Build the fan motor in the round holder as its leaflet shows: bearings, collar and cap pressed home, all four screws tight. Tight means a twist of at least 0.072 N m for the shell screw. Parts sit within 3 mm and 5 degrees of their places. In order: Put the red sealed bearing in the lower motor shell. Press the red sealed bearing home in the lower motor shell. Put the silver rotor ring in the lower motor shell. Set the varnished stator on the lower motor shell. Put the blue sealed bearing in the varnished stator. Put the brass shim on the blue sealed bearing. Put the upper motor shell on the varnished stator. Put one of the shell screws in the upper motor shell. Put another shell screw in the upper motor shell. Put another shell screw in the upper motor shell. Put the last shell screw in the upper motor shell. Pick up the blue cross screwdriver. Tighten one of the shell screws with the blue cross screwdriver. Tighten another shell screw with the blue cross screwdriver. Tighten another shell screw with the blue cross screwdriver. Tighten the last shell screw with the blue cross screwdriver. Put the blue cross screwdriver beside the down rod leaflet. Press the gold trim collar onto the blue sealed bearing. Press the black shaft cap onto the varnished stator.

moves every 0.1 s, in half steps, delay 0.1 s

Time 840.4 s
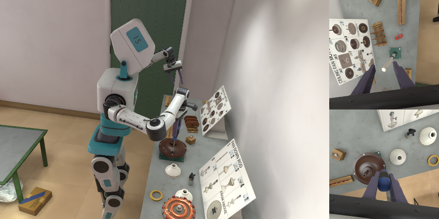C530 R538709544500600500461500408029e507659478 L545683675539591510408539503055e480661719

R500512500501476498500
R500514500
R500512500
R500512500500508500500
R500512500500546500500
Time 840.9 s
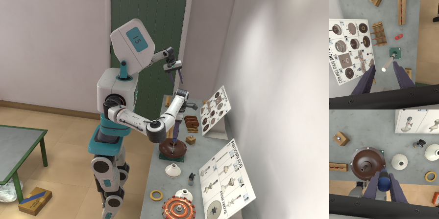C530 R538711544500600500483500401029e507661477 L545683675539591510408539503055e480660719

R500512500500590500500
R500512500500610500500e498494499
R501512498502614501500e496492498
R499512497502616501500e493494492
R499512497500616500500
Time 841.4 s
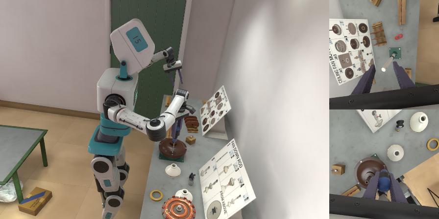C530 R538711544500600500420500440029e507659477 L545683675539591510408539503055e480661719

R498512499500614500500
R498512499500614500500
R498512499500616500500
R498512499502616501500
R498512499502614501500e494490495
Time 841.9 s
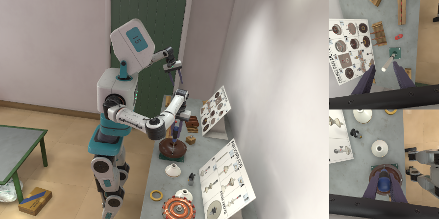C530 R538711544500600500409500542029e507658477 L545683675539591510408539503055e480661719

R497512501500614500500
R499512502500614500500
R500512500502614501500
R500512500502616501500
R500512500502616501500
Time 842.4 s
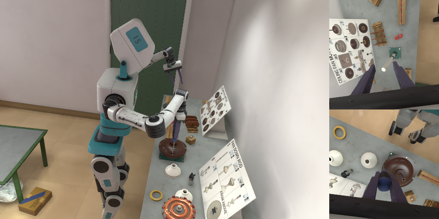C530 R538711544500600500493500600029e506655477 L545683675539591510408539503055e480661719

R499512502500614500500e497486501
R499512502500614500500
R500512500502616501500
R500512500502616501500
R500512500502614501500
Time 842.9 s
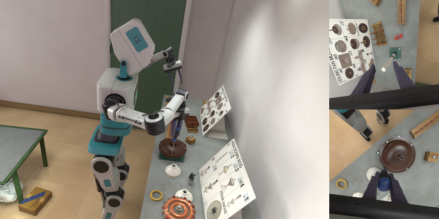C530 R538711544500600500584500554029e505652477 L545683675539591510408539503055e480661719

R502512501500606500500
R500512500500568500500
R500512500502526501500
hold
hold
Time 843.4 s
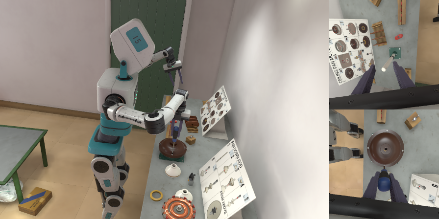C530 R538711544500600500599500485029e505650477 L545683675539591510408539503055e480661719

R500498500
R500486500500498500500
R500482500500486500500
R499488502500466500500e499492502
R500494500500430500500e500498500
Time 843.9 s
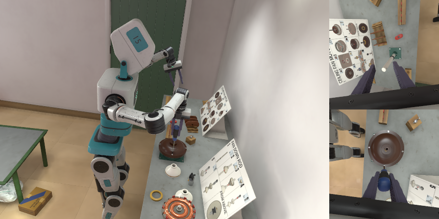C530 R538709544500600500600500493029e505650477 L545683675539591510408539503055e480661719

R500498500500400500500
R498500499500386500500
R498500499500384500500
R500500500500384500500
R501500498500382500500
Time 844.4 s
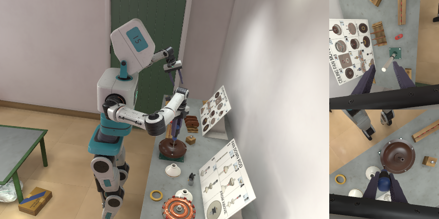C530 R538709544500600500563500578029e505652477 L545683675539591510408539503055e480660719

R501500498500382500500e501510498
R501500498500384500500
R500500500500384500500
R500500500500382500500
R500500500500382500500e502506501
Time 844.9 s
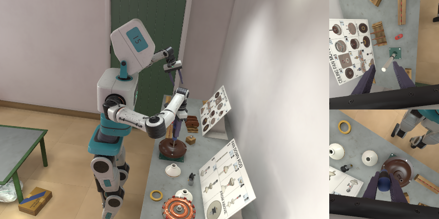C530 R538709544500600500458500591029e506655477 L545683675539591510408539503055e480661719

R500500500500382500500
R500500500500382500500
R500500500500384500500
R502500501500384500500
R502500501500382500500e502506501
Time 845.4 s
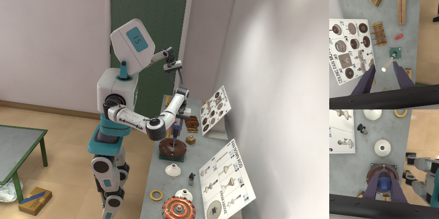C530 R538709544500600500400500503029e507658477 L545683675539591510408539503055e480661719

R500500500499382502500e500496500
R500500500499384502500e498488499
R502500501500384500500
R502502501500388500500
R500504500500416500500e500502500
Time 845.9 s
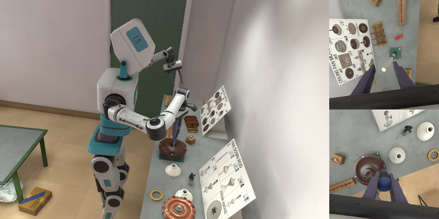C530 R538709544500600500452500412029e507658477 L545683675539591510408539503055e480660719

R500508500500448500500
R498510499500476500500
R497514501
R500514500
R500512500500506500500
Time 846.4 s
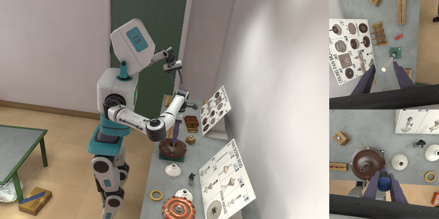C530 R538711544500600500484500401029e507660477 L545683675539591510408539503055e480660719

R500512500500546500500
R500512500500590500500
R501512498500612500500
R501512498502616501500
R499512497502616501500e496494498
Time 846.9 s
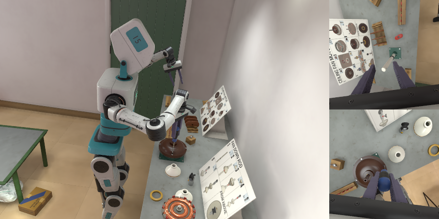C530 R538711544500600500427500432029e507659477 L545683675539591510408539503055e480660719

R498512499500614500500e495492496
R498512499500614500500e495494496
R498512499500616500500e495494496
R498512499500616500500e498496499
R498512499502614501500e496494498
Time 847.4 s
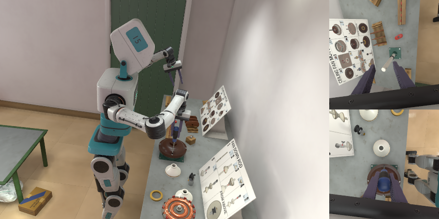C530 R538711544500600500405501532029e506656477 L545683675539591510408539503055e480661719

R500512500502614501500
R500512500502616501500
R500512500500616500500
R499512502500614500500
R499512502500614500500e496490498
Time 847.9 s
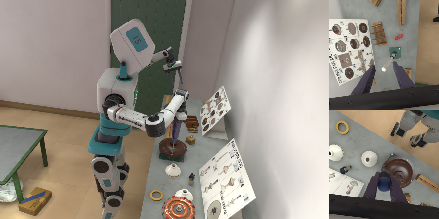C530 R538712544500600500482500598029e506654477 L545683675539591510408539503055e480661719

R500512500502616501500
R500512500502616501500
R500512500502616501500
R499512502500614500500
R499512502500614500500e497488501
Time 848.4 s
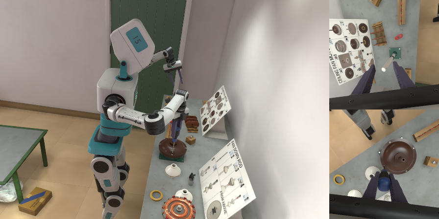C530 R538712544500600500578500563029e505651477 L545683675539591510408539503055e480661719

R500512500502616501500e496486500
R500512500502608501500
R500512500502568501500
hold
hold
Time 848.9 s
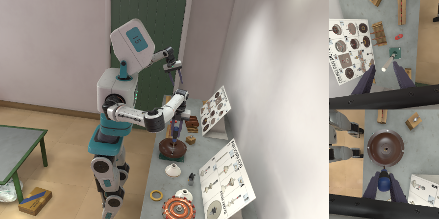C530 R538712544500600500599500486029e504648477 L545683675539591510408539503055e480661719

hold
R500498500
R500486500
R500482500500486500500
R499488502500466500500
R499496502500434500500
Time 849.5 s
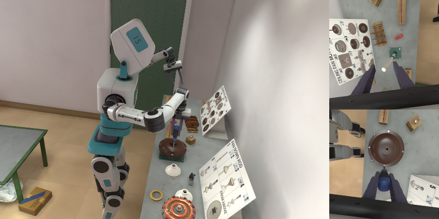C530 R538709544500600500600500493029e504647477 L545683675539591510408539503055e480661719

R500498500500406500500
R501500498500394500500
R499500497500394500500
R498500499500394500500e501506498
R500500500500392500500
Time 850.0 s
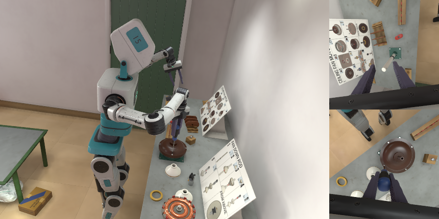C530 R538709544500600500568500574029e505651477 L545683675539591510408539503055e480661719

R500500500500392500500
R501500498500392500500
R501500498500392500500
R500500500500392500500
R500500500500392500500e502506501
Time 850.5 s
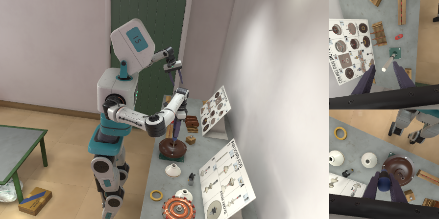C530 R538709544500600500472500596029e506654477 L545683675539591510408539503055e480660719

R500500500500392500500
R500500500500392500500
R500502500500396500500
R500506500500422500500
R502508501500452500500
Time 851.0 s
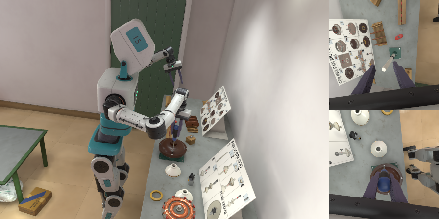C530 R538709544500600500405500530029e506657477 L545683675539591510408539503055e480660719

R501510498500476500500
R500512500
R500512500
R500512500500508500500
R500512500500544500500e498496499
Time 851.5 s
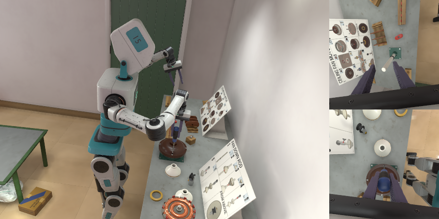C530 R538712544500600500401500516029e507658477 L545683675539591510408539503055e480660719

R500512500500584500500e495492496
R500512500502602501500e496492498
R498512499502604501500
R498512499500606500500
R500512500500606500500
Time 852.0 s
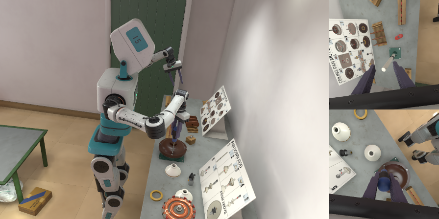C530 R538712544500600500442500582029e506656477 L545683675539591510408539503055e480660719

R500512500502606501500
R500512500502606501500
R499512502500606500500e496488498
R499512502500606500500
R499512502502606501500
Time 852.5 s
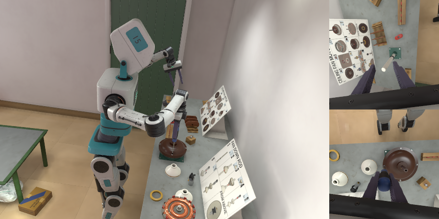C530 R538712544500600500536500593029e506654477 L545683675539591510408539503055e480661719

R500512500502606501500
R500512500502606501500
R500512500502608501500
R502512501502608501500
R502512501502600501500e497490501
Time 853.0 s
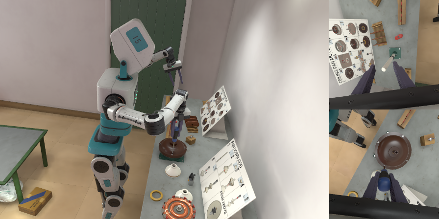C530 R538712544501600500597500522029e505652477 L545683675539591510408539503055e480661719

R500512500502566501500
R500512500
hold
hold
R500508500502496501500
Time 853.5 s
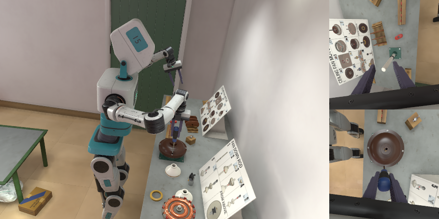C530 R538712544500600500599500486029e505650477 L545683675539591510408539503055e480661719

R500502500502490501500
R500492500500490500500
R499480502500488500500
R496480500500452500500
R494490499500410500500
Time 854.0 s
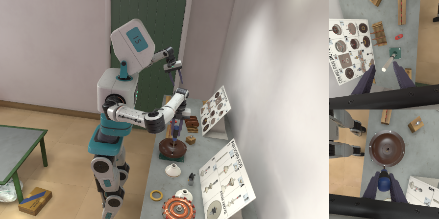C530 R538709544500600500600500499029e504649477 L545683675539591510408539503055e480661719

R487496499499390502500
R481494502500388500500
R478490505500388500500e499504497
R475488506500386500500
R471488511500386500500
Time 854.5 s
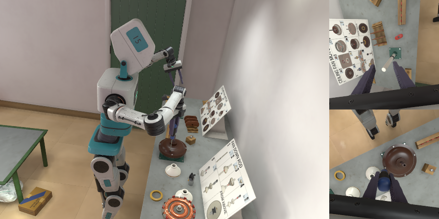C530 R533707545500600500552500585029e505651476 L545683675539591510408539503055e480660719

R469488514500386500500
R469488519499386502500
R469488523499388502500e512502512
R472490527500388500500e514498518
R475490530500386500500e517498521
